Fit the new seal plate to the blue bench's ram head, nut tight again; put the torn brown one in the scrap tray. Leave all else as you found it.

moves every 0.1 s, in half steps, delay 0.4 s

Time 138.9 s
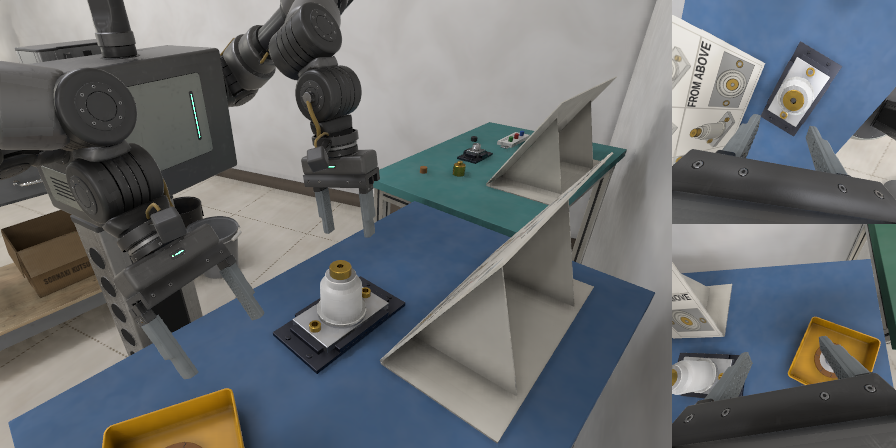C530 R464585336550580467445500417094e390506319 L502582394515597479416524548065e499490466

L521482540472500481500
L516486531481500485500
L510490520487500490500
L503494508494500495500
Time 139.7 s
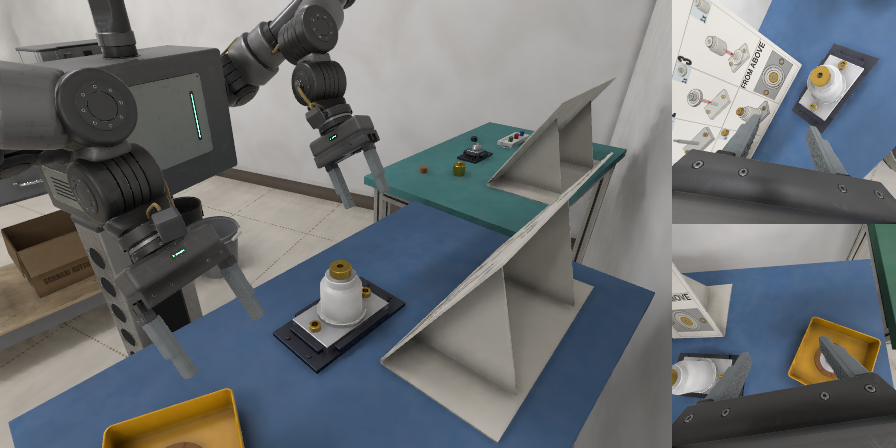C530 R463585336550580467445500417094e390506319 L509575407536579450425556535065e507486488

hold
hold
hold
hold
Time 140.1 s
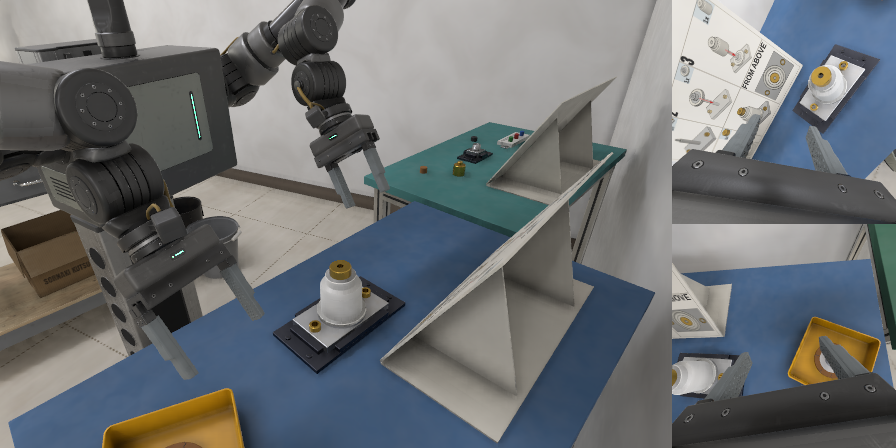C530 R463585336550580467445500417094e390506319 L509575407536579450425556535065e507486488

hold
hold
hold
hold
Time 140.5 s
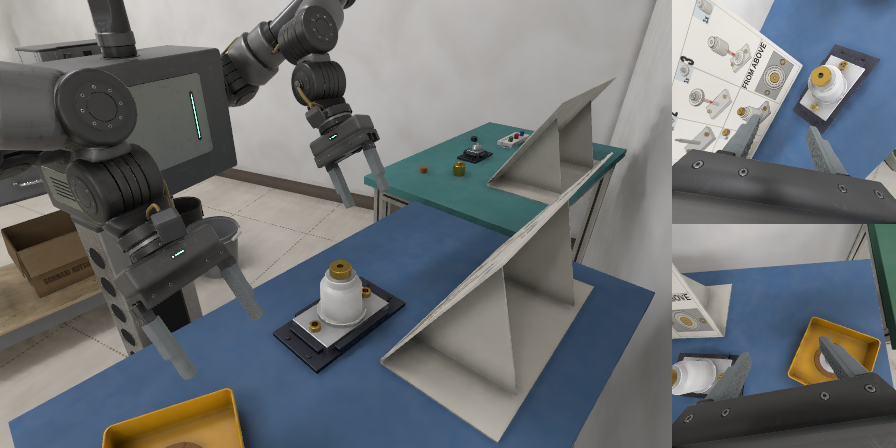C530 R463585336550580467445500417094e390506319 L509575407536579450425556535065e507486488

done
